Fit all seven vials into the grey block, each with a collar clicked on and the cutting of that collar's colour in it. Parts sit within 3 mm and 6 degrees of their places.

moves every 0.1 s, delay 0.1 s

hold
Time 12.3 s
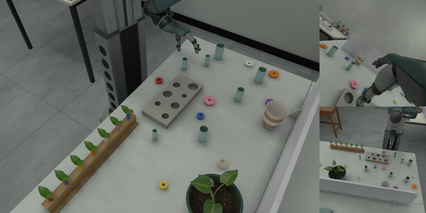C550 R536683487537588470562453438096t515488623i523605624m506606625e542586475

hold
Ri501500500
Ri502500500m501500500
Rm502500500
Rm502500500
hold
Ri501500500
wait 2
R498501496500502500500
R495503489500505500500t500501500i500499500m500499500
R491506478501509501500t500511501i500485501m500488500
R486509466502513502500t500512501i500485501
R483511457503515503500t500515501i500487500m500488500
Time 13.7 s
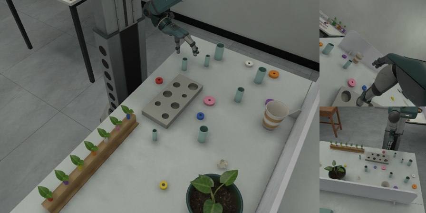C550 R534684482534588468558453433096t515491624i524601625m506604625e538586471

R481511453505516504500t500513500i500489500m500488500
R480511452507515506500t500513500i500488500m500488500
R479512452508514506500t500513500i500488500m500488500
R479512451509513506500t500512500i500494500m500488500
R479511450510512506500i500495500m500495500
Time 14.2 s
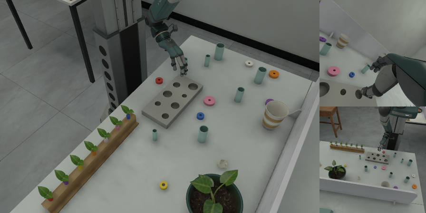C550 R524691458518594470541465416055t515512624i524580625m506584625e520575456

R479511450510511506500t500502500i500496500m500495500
R478512451510510505500t500498500i500499500m500499500
R478512451511509505500t500505499i500497499m500495499
R478511451511508504500t500499500i500499500m500499500
R478512451509507503500t500507499i500496500m500496499
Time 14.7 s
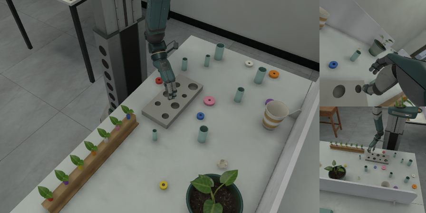C550 R513698432505599486525485404042t515518624i524575625m506576625e504563449

R478513452508507503500t500501500i500500501m501500500
R479513455506506502500t500500501
R481513460504505501500t500498501
R485512469502504501500
R490511480501503500500
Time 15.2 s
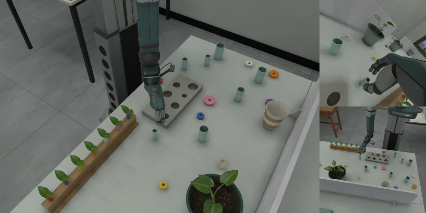C550 R502704408500600499514499401038t515520625i524573626m507574625e493564447

R494507490
R497503496
hold
hold
R500501501
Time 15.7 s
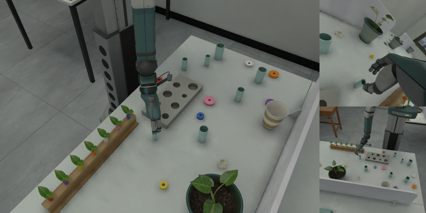C550 R499708402500600500511500401039t515520625i524573626m507574625e490568447

R500507501
R499514501
R499518502
R499518502500500500500
R499516501
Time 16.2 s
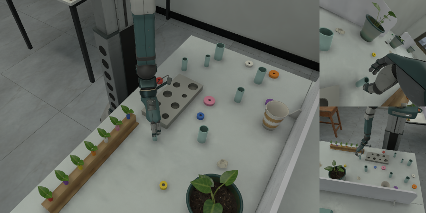C550 R499714403500600500511500401039t515520625i524573626m507574625e490573447

R499514500
R500512500
R500510501
R500505500
hold
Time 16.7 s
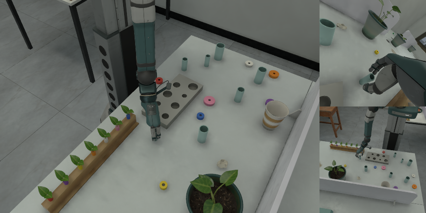C550 R499720403500600500511500401039t515520625i524573626m507574625e490581448

hold
R500500500t500507499i500493499m499496500
hold
Rt500506500i500494500m500496501
Rt500504500i500496500m500496500
Rt500503500i500496500m500495500
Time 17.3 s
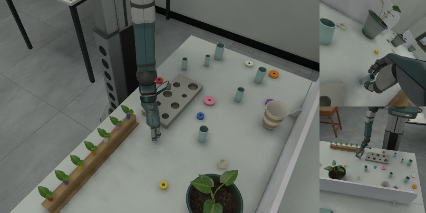C550 R499720403500600500511500401027t515526624i524567625m506570625e490581448

Rt500504500i500495500m500495500
Rt500504500i500495500m500495500
Rt500504500i500495500m500495500
Rt500504500i500495500m500495500
Rt500499500i499500500m500495500
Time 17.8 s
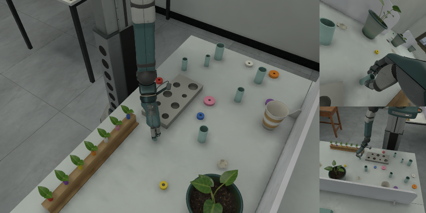C550 R499720403500600500511500401017t515530625i524561626m506563625e490581448

Rt500502499i499498499m500499499
Rt500507498i499497499m500499499
Rt501510498i500495499m500499499
Ri500496499m500498499
R500498500i499495498m500497498
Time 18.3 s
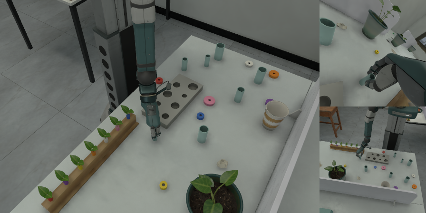C550 R499720403500600500511500401015t515531624i524560626m506562625e490581448

R500491500
R501483502
R507474512499498500500
R514469524498496500500
R521476535498494500500
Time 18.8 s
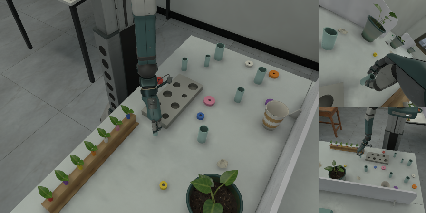C550 R501712406500600499513499401015t515531625i524560625m506562624e491574447

R525486543497493499500t501509497m500497499
R528494547496491499500t501511497i499494499m500496499
R528499548495490499500
R529502549495490498500
R529503549496489498500i499493498
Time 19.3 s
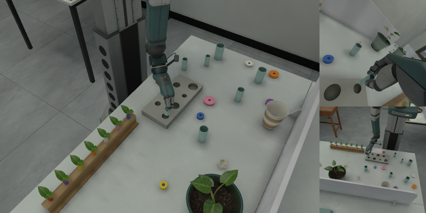C550 R514706429502600491528491404014t515532624i524560626m507562625e502568449

R529503548496488498500
R528503548496487498500
R526504545497487498500
R523505538499489499500
R517507528500491499500
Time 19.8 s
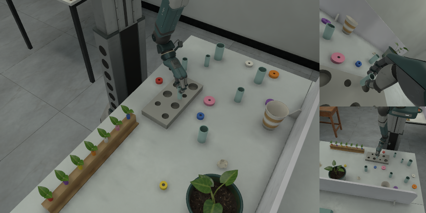C550 R528708453507599486548484414014t515532624i524560626m507562625e520577456

R511507518500494499500
R506504509
hold
hold
hold
R501504499501502497500
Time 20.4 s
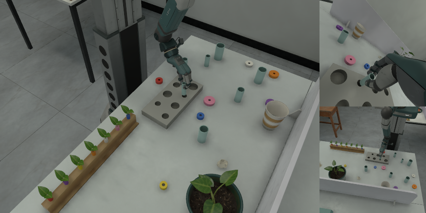C550 R532710460509599486553483417014t515532624i524560626m507562625e526581461

R502507499502505495500
R501507499
R500505500
R499504501501500500500
R499502501502500501500
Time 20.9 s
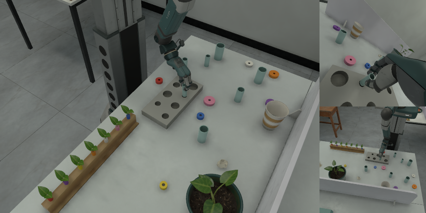C550 R532713460513598487549483415014t515532624i524560626m507562625e526584461

R501502498505501503500
R503503495508501504500
R503506494509501505500
R503508494507501504500
R502510496505501502500
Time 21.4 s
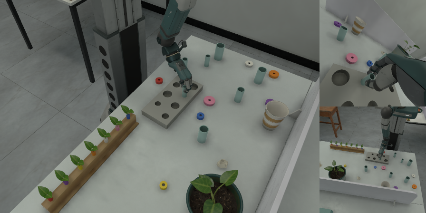C550 R533715459508600497548494413014t515532624i524560626m507562625e526580461

R501510498502500501500
R500506500
hold
hold
hold
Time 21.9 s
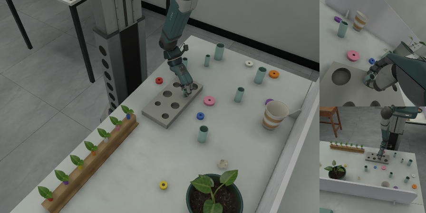C550 R533719458505600501548498412014t515532624i524560626m507562625e526581461

Rt501505499i499497499m500498500
Rt500499500i500499500m500499500
Rt500498500i500502500m500502500
Rt500496500i500504500m500504500
Rt500495500i500509500m500507500
Ri500508499
Rt500498500i500504499m500502500
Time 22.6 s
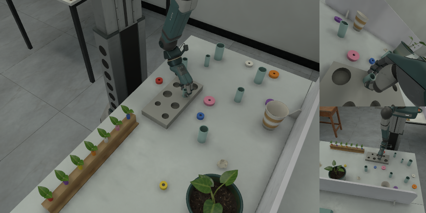C550 R533719458505600501548498412025t515527625i524566626m507567625e526582461

hold
R500495499
R500487499
R502483503500499500500
R505484508500497500500
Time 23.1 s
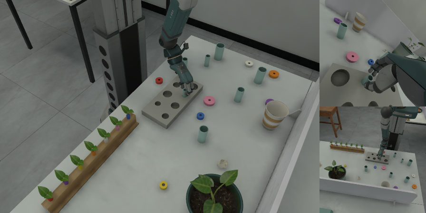C550 R534715458505600501548498412028t515525625i524569625m507568625e526579460

R510487519500493501500t500495500i500504500m500505500
R518490533500489501500
R524492543500485501500
R527494547500482501500
R527495546499481501500
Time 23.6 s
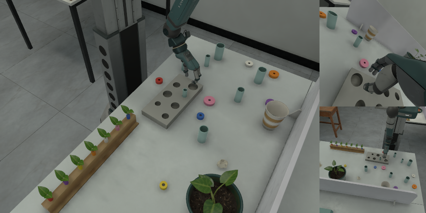C550 R542709473504600502564499423036t515521625i524572625m507572625e537574467

R526496546499480501500
R526497545500481501500
R526497546500481501500
R526498546499480501500
R526499546499480500500
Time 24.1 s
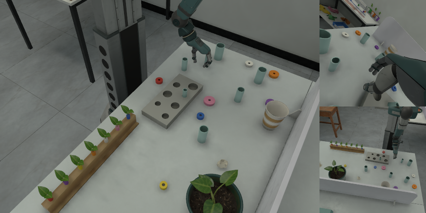C550 R555707496501600501587500451037t515521625i524572625m507573625e554573489

R525501546500482500500
R524505544500483500500
R520509536500486500500
R513512524500491500500
R505510512
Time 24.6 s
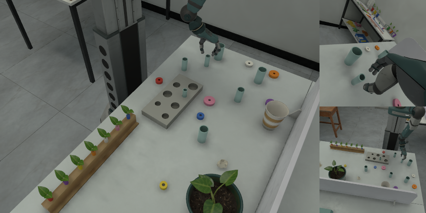C550 R566710517500600499598500479037t515521625i524572625m507573625e564573512

R502505505
hold
R500500501500500500500
hold
R499502500
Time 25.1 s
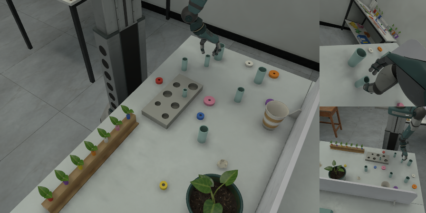C550 R567712519500600500598500481037t515521625i524572625m507573625e564575515

R499507501
R499511501
R500513501
R500512500
R500511500
